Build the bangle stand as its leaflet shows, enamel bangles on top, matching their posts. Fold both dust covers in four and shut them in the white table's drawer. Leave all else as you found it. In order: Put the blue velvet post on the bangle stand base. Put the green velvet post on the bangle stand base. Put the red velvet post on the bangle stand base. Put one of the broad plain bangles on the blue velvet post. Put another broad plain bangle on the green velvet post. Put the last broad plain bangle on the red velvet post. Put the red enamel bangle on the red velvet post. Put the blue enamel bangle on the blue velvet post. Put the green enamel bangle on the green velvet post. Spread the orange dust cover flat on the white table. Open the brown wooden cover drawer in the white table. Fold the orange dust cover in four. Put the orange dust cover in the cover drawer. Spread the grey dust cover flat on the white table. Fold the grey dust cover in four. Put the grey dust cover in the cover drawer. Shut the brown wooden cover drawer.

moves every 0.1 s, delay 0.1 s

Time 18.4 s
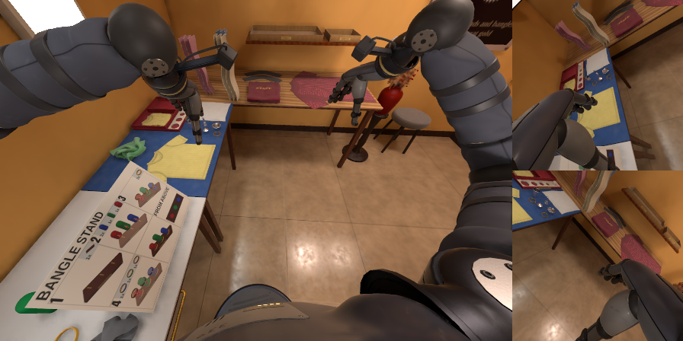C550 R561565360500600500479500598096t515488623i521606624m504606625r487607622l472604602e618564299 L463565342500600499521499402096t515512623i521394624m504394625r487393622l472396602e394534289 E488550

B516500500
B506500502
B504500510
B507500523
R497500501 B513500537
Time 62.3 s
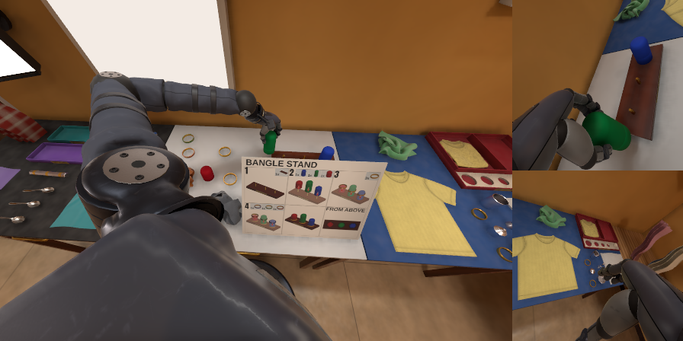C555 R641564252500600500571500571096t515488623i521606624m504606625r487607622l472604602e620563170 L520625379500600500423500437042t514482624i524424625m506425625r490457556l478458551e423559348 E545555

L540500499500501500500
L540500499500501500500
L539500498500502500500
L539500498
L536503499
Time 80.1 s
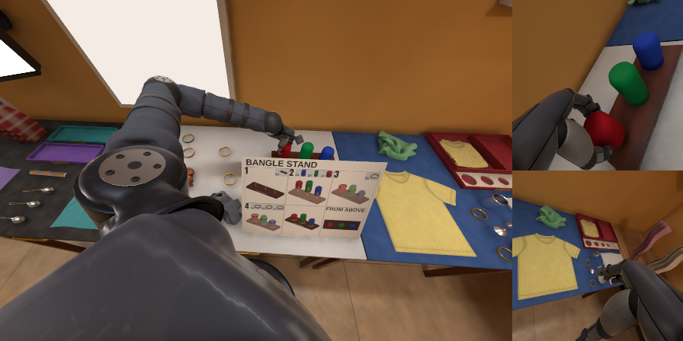C555 R641564252500600500571500571096t515488623i521606624m504606625r487607622l472604602e620563170 L531641379500600500438500422042t514483624i524425626m505427625r490457556l478458551e440565354 E545555

L500504501
L499505500
L499505499
L500505499
L501505500
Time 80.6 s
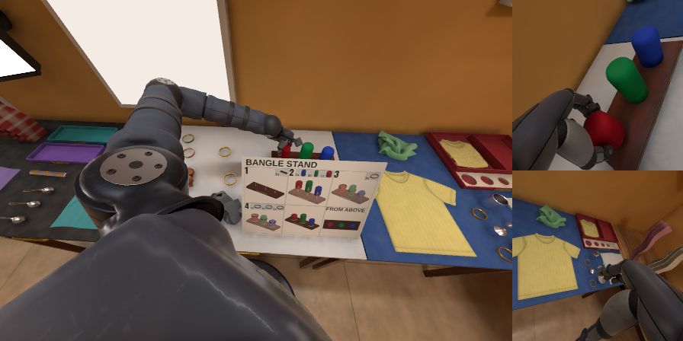C555 R641564252500600500571500571096t515488623i521606624m504606625r487607622l472604602e620563170 L531644379500600500438500422041t514483624i524425626m505427625r490457556l478458551e440566354 E545555

L500505500
L500505500
L500505500
L500505500
L499505500
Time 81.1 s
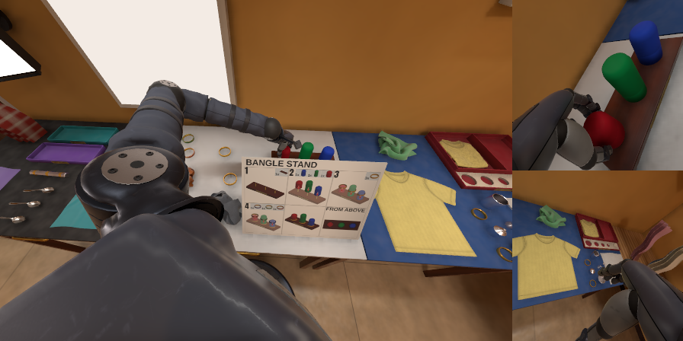C555 R641564252500600500571500571096t515488623i521606624m504606625r487607622l472604602e620563170 L531647379500600500438500422041t514483624i524425626m505428625r490457556l478458551e441567354 E545555

L499505500
L500505500
L500505500e504500501
L500505500
L500505500
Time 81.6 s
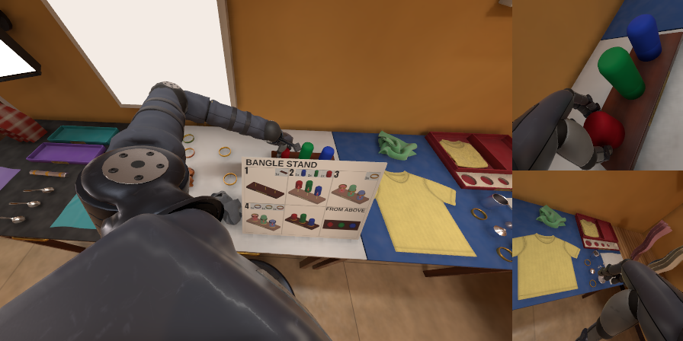C555 R641564252500600500571500571096t515488623i521606624m504606625r487607622l472604602e620563170 L531650379500600500438500422041t514483624i524425626m505428625r490457556l478458551e442568354 E545555

L500505499
L500506499
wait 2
L499507500
L499508500
L499509500
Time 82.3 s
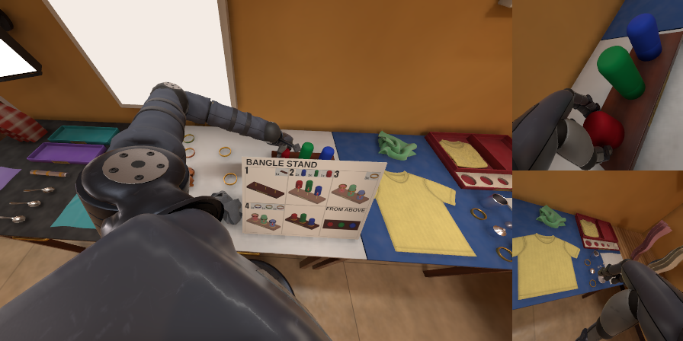C555 R641564252500600500571500571096t515488623i521606624m504606625r487607622l472604602e620564170 L531651380500600500438501422041t514483624i524425626m505428625r490457556l478458551e442568355 E545555

hold
L499510500
Lt505466490i498519495m501513495
L499510499t504466490i498518496m500514495
Lt504465490i498519496m500515495
Lt504463489
Lt504462488i498520495m500516495
hold
L500503501t502480496i499510498m500508498
L500505500t501500500i499500500m500501500
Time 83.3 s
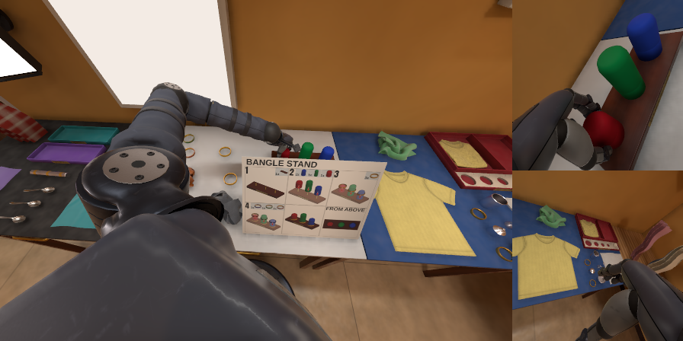C555 R641564252500600500571500571096t515488623i521606624m504606625r487607622l472604602e620564170 L531651380500600500438500421041t514483624i524425625m505428625r490457556l478458551e442568355 E545555

L500506499t500502500i500499500m500499500
L499503498t500502500i500497500m500497500
L499500499t500502500i500496500m500496500
L499497499t500506500i500492500m500492500r500501502l500501501
L500496500t501512500i500486500m500484500r500503503l501503503
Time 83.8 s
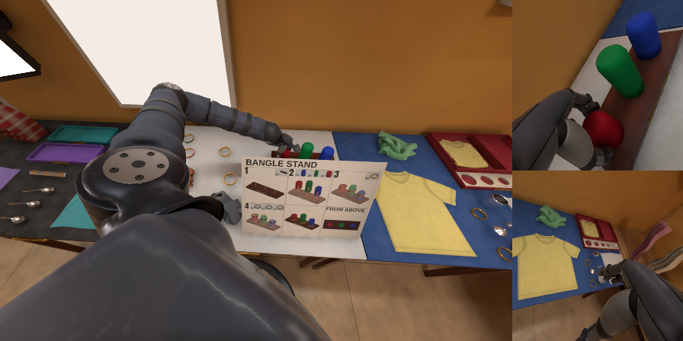C555 R641564252500600500571500571096t515488623i521606624m504606625r487607622l472604602e620563170 L531651379500600500438500422051t514488624i524420625m505423625r490457556l478458551e442568354 E545555

Lt501510500i500489500m501486500r500501505l500501504
L500499500t501506500r500501503l500501503
Lr500499505l501500506
Lr500501505
Lr500501505
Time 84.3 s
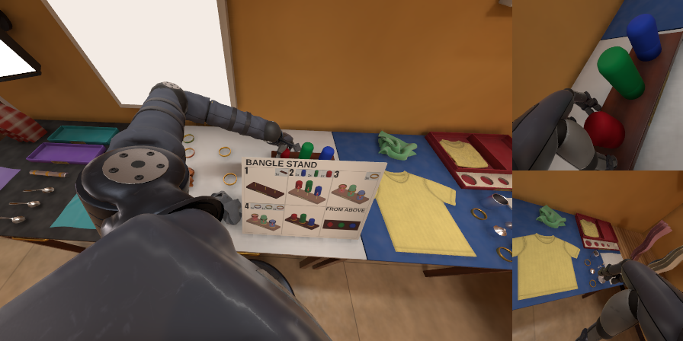C555 R641564252500600500571500571096t515488623i521606624m504606625r487607622l472604602e620563170 L531650379500600500438500422074t515498624i524409625m506409625r490459563l479461558e442568354 E545555

Ll500500501
hold
hold
L500492500500498500500t500505500i500495500m500495500
L500482500500496500500
L498472500500495500500
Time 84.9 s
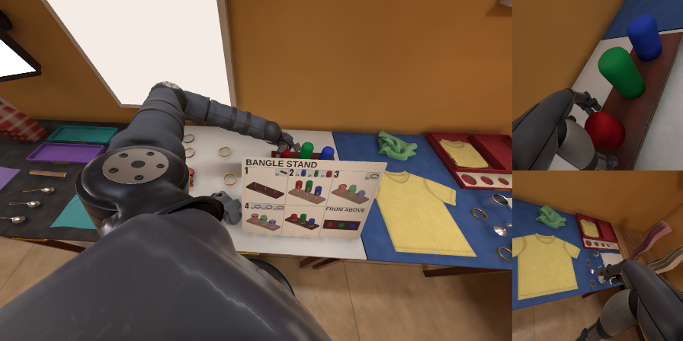C555 R641564252500600500571500571096t515488623i521606624m504606625r487607622l472604602e620563170 L531648379500600500440500420079t515500624i524406625m506407625r490460566l479461559e441567354 E545555

L494468500500494500500t500501500
L485473501500494500500
L475482503500494501500
L468491506500493500500
L465499507500493500500
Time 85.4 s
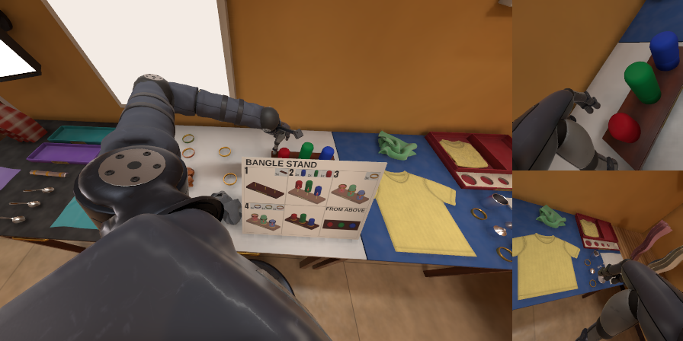C555 R641564252500600500571500571096t515488623i521606624m504606625r487607622l472604602e620563170 L522634380500600500449500414083t515503624i524404625m506404625r490460566l479461559e431561351 E545555

L464504508500494500500
L465504509500494500500
L465505509499494500500
L465505510500494500500
L465505509500494501500
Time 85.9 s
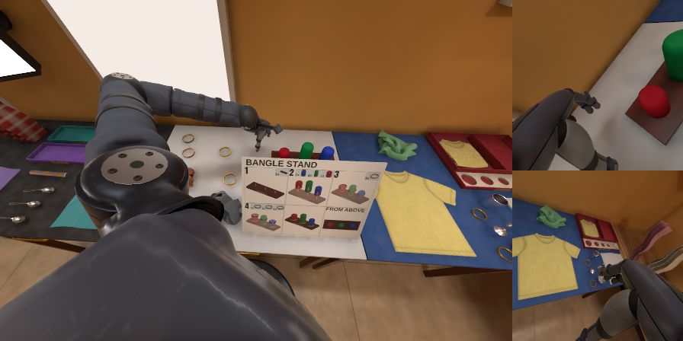C555 R641564252500600500571500571096t515488623i521606624m504606625r487607622l472604602e620563170 L502636385500600500460500408083t515503624i524404625m506404625r490460566l479461559e418558345 E545555

L465505509500494501500
L465507508500494500500
L465508507500494500500
L465509507500493500500
L465511507500493500500
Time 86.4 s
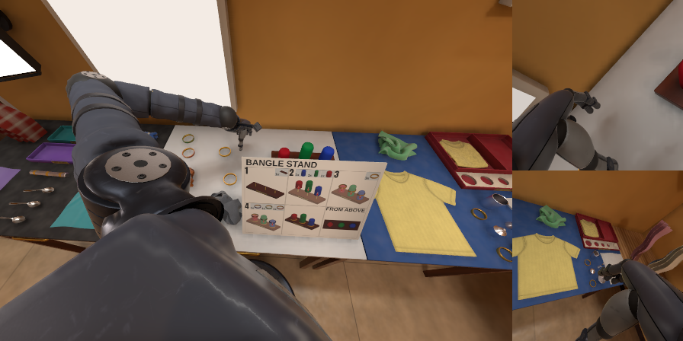C555 R641564252500600500571500571096t515488623i521606624m504606625r487607622l472604602e620563170 L483640390500600500471500404083t515503624i524404625m506404625r490460566l479461559e409554338 E545555

L466513506500494500500
L467514504500494500500
L470514504500494500500
L474513503500495500500
L480510502500496500500
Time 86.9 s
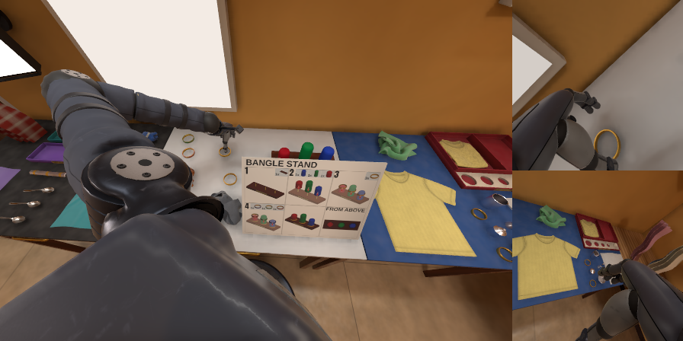C555 R641564252500600500571500571096t515488623i521606624m504606625r487607622l472604602e620563170 L465647393500600500483500401083t515503624i524404625m506404625r490460566l479461559e405551334 E545555

L487507501
L494503501500499500500
hold
hold
hold
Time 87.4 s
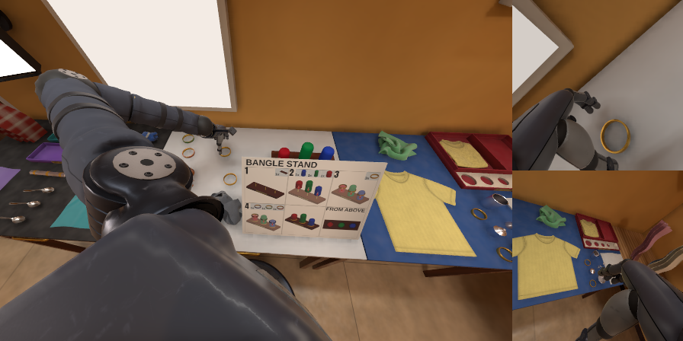C555 R641564252500600500571500571096t515488623i521606624m504606625r487607622l472604602e620563170 L460650393500600500486500401083t515503624i524404625m506404625r490460566l479461559e404551334 E545555

L500502500
L500504500
L500505500
L500505500
L500505500
L500505500
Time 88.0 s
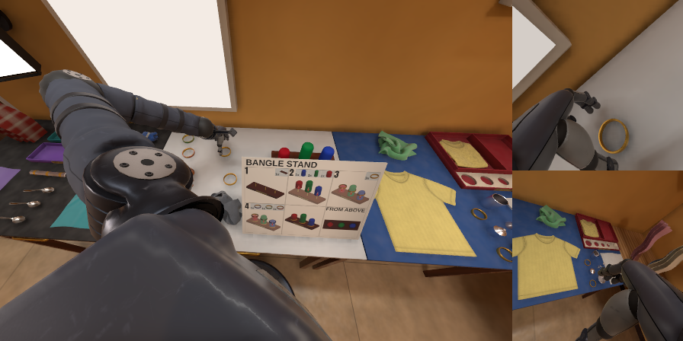C555 R641564252500600500571500571096t515488623i521606624m504606625r487607622l472604602e620563170 L460652393500600500486500401083t515503624i524404625m506404625r490460566l479461559e405552335 E545555

L500505500
L500505500
L500505500501500501500
L500505500
L500505500
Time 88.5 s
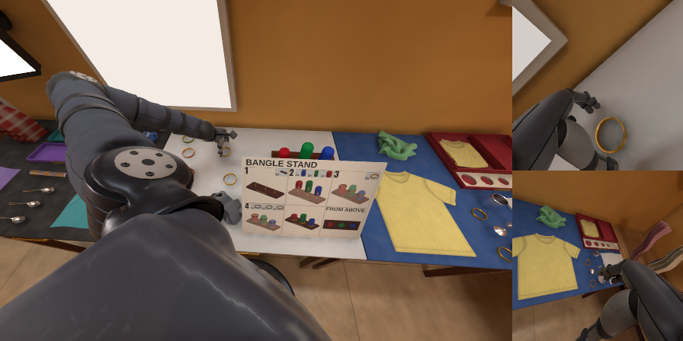C555 R641564252500600500571500571096t515488623i521606624m504606625r487607622l472604602e620563170 L460655393499600500486500401083t515503624i524404625m506404625r490460566l479461559e406553336 E545555

L500505500
L500505500
L500505500
L500504500
L500504500
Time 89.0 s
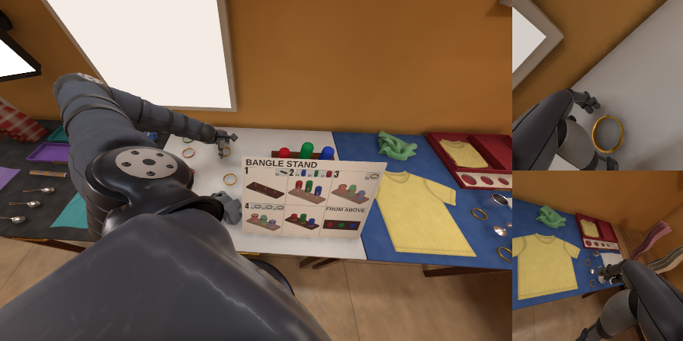C555 R641564252500600500571500571096t515488623i521606624m504606625r487607622l472604602e620563170 L460658393499600501486500401083t515503624i524404625m506404625r490460566l479461559e408555337 E545555

L500505500
L500505500
L500505500
L500505500
hold
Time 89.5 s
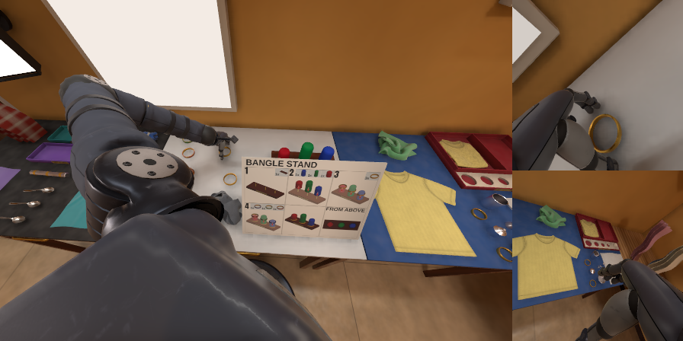C555 R641564252500600500571500571096t515488623i521606624m504606625r487607622l472604602e620563170 L460660394499600501486500401083t515503624i524404625m506404625r490460566l479461559e409556338 E545555

Lm500500501
hold
hold
L500500500t500491500i500508500m500509500
L500499500t500487500i500512500m500512500
Lt500487500i500512500m500512500
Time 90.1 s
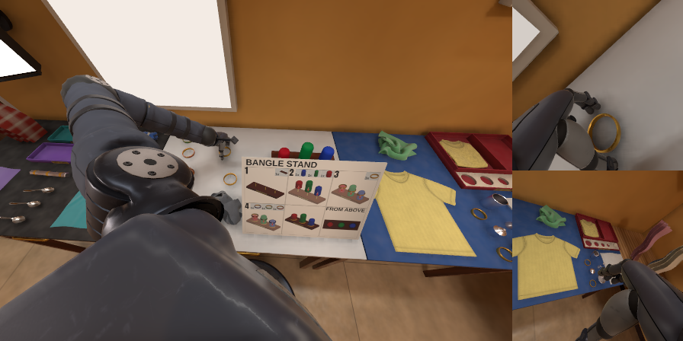C555 R641564252500600500571500571096t515488623i521606624m504606625r487607622l472604602e620563170 L460660393499600501486501401069t515495624i524411625m506411625r490460566l479461559e409556338 E545555

Lt500488500i500512500m500512500
Lt500499500i500501500m500501500
Lt501494500i499502500m500502499r500500499l500500499
Lt501486499i499505500m500504499r500500497l500500497
Lt501482498i499508499m500507498l501500497
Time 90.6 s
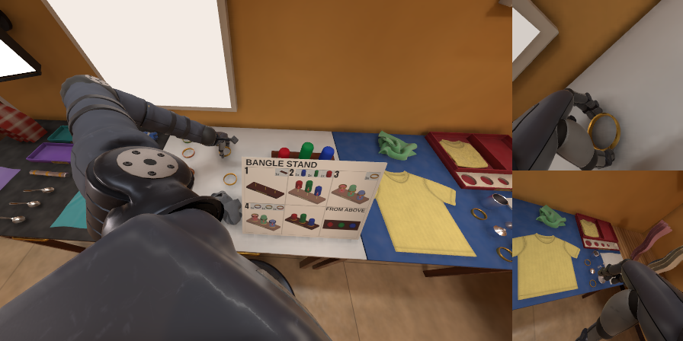C555 R641564252500600500571500571096t515488623i521606624m504606625r487607622l472604602e620563170 L460660394499600501486500401055t515488624i524417626m506418625r490460565l479461558e409556338 E545555

Lt501484498r500500497
Lt501483498i499511499m500510498r500500497l501499498
Ll500500498
Lr500500497l500500498
Lr500500497l500500498
hold
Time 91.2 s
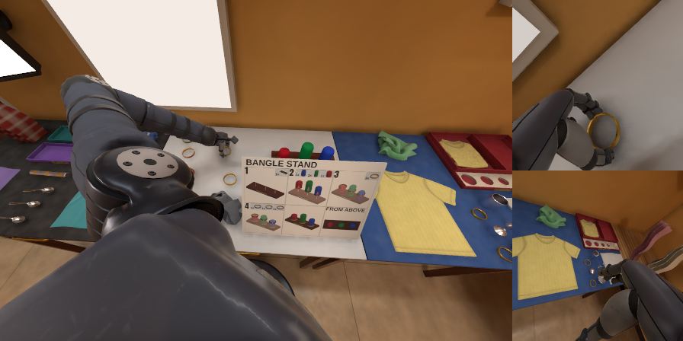C555 R641564252500600500571500571096t515488623i521606624m504606625r487607622l472604602e620563170 L460660394499600501486500401054t515488624i524418625m506419625r490460560l479460554e409556338 E545555

L500498499m500508499r500499498l500499498
L500491499500502500500
L500482500500503500500
L501472500500504500500r499499499l500499499
L505466500500506500500
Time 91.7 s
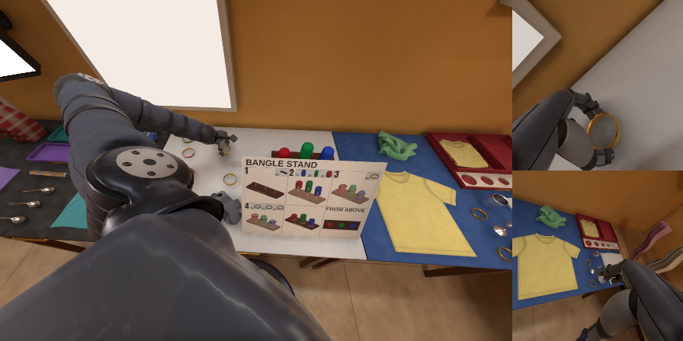C555 R641564252500600500571500571096t515488623i521606624m504606625r487607622l472604602e620563170 L461653393499600501482500402054t515488624i524418625m506419625r490459557l478459552e405552335 E545555

L513468498499507500500
L523473497499507500500r500499499
L530479497500506500500
L533484496500505500500
L534486495500504500500
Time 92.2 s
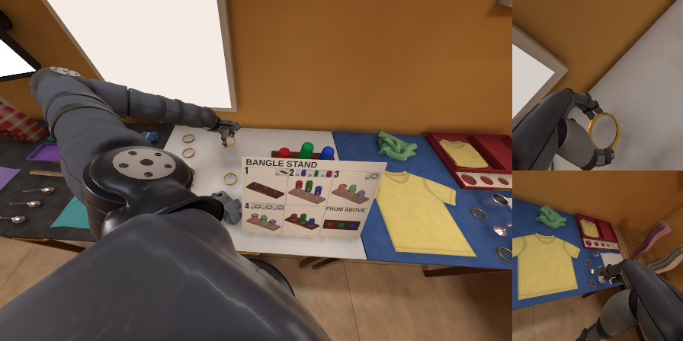C555 R641564252500600500571500571096t515488623i521606624m504606625r487607622l472604602e620563170 L472640392499600500471500404054t515488624i524418625m506419625r490458556l478458551e405551334 E545555

L535487495500504499500
L535488496500505499500
L536488495500505500500
L536488495500505500500
L535489495500505500500e518505515
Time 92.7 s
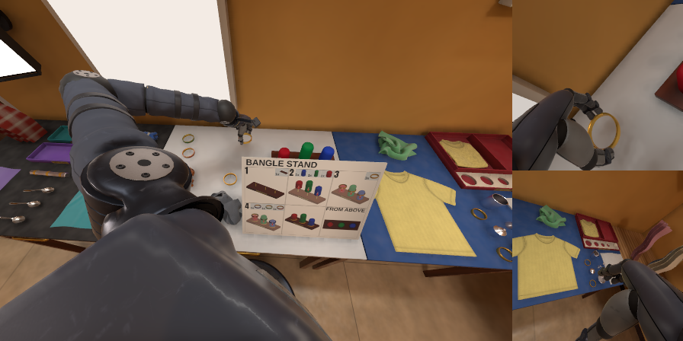C555 R641564252500600500571500571096t515488623i521606624m504606625r487607622l472604602e620563170 L491633389500600500463500407054t515488624i524418625m506419625r490458556l478458551e412556341 E545555

L535489494500505500500e520502515
L535488495500505500500
L535489494500505500500
L535488494500506500500
L535489493500506500500
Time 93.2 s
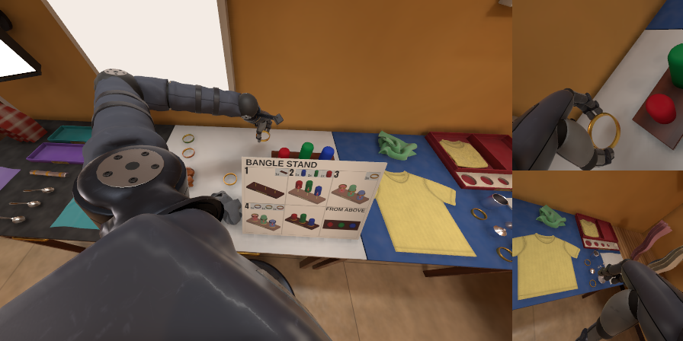C555 R641564252500600500571500571096t515488623i521606624m504606625r487607622l472604602e620563170 L511626386500600500454500411054t515488624i524418625m506419625r490458556l478458551e424558348 E545555

L535490493500505500500
L536491494500505499500
L537493494500506499500
L536495493500506500500t500482497r500499499
L536496493500505500500
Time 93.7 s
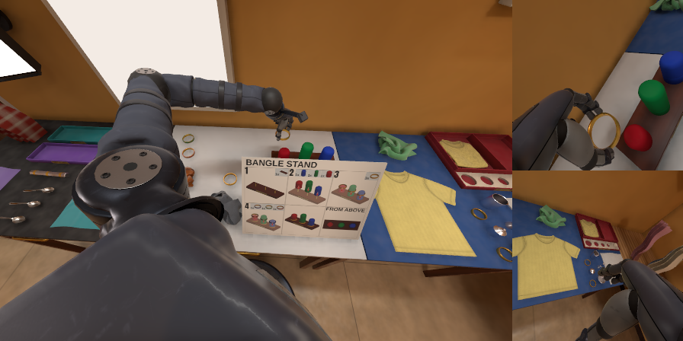C555 R641564252500600500571500571096t515488623i521606624m504606625r487607622l472604602e620563170 L531622383500600500444500417054t515488624i524418625m506419625r490458556l478458551e439560355 E545555

L537498494500505500500e532501508
L537499495500505500500e533499507
L537500495500505499500
L536501494500506499500
L536502494500506500500
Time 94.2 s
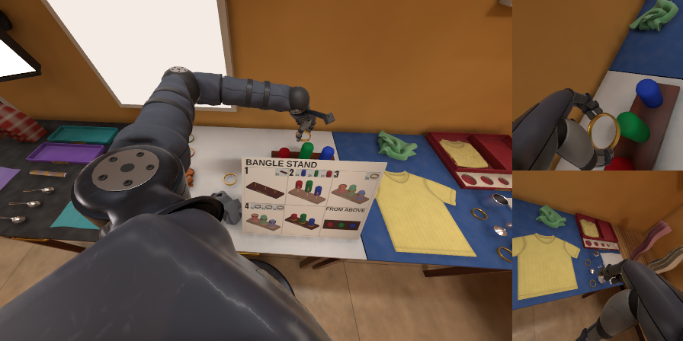C555 R641564252500600500571500571096t515488623i521606624m504606625r487607622l472604602e620563170 L552621379500600499436500423054t514487624i524418625m506419625r490457556l478458551e457561358 E545555

L536503495501505500500
L536505494501505500500
L535507494500506500500
L531511495500505499500
L525514496500504499500
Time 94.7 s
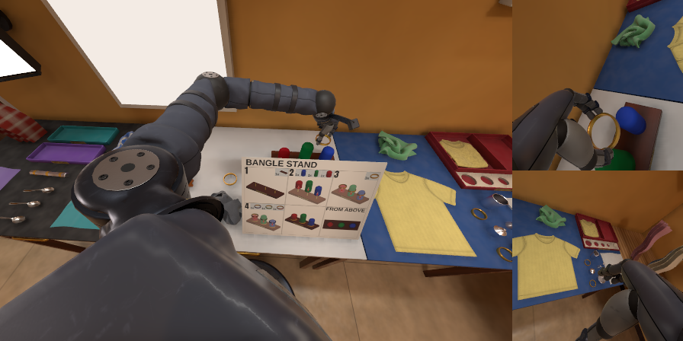C555 R641564252500600500571500571096t515488623i521606624m504606625r487607622l472604602e620563170 L572624376499600500428499431054t514487624i524418625m506419625r490457556l478458551e475565357 E545555

L517513497500503499500
L511509498501502499500e512500498
L506504499t502482498e506498499
L502500499500500500500e501501499
L499500500
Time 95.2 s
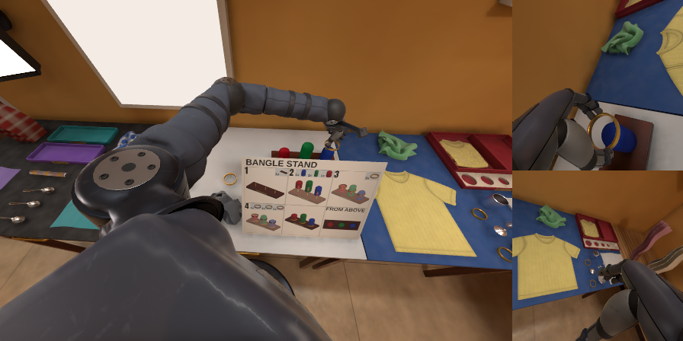C555 R641564252500600500571500571096t515488623i521606624m504606625r487607622l472604602e620563170 L579629375500600500425500434054t514487624i524418625m506419625r490457556l478458551e481566355 E545555

hold
hold
L500502500
L500504500
L499505500
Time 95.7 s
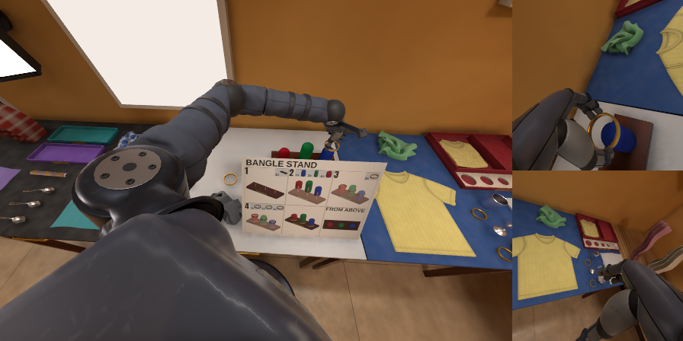C555 R641564252500600500571500571096t515488623i521606624m504606625r487607622l472604602e620564170 L579631375500600500425500433054t514488624i524418625m506419625r490457556l478458551e481567355 E545555

L499505501
L499505501
L500505500
L500505500
L500505500
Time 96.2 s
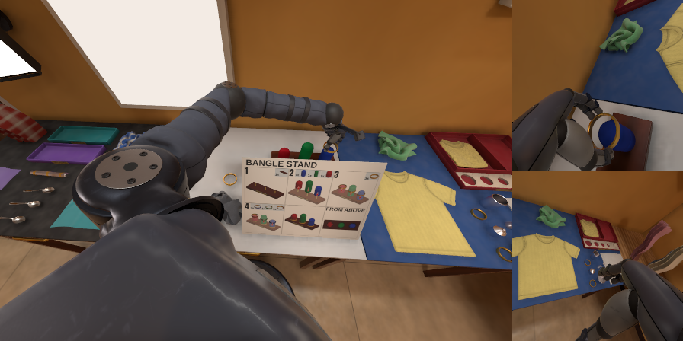C555 R641564252500600500571500571096t515488623i521606624m504606625r487607622l472604602e620564170 L579633375500600500425500433054t514488624i524418625m506419625r490457556l478458551e481569355 E545555

L500505500
L500505500
L500505500
L500505500
L500505500
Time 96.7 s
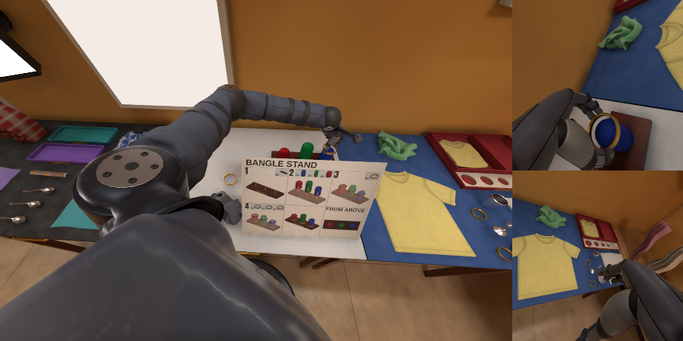C555 R641564252500600500571500571096t515488623i521606624m504606625r487607622l472604602e620564170 L579636375500600500425500433054t514488624i524418625m506419625r490457556l478458551e481570354 E545555

L500505500
L499505500
L499505499t503482498
L500505500
L500505500
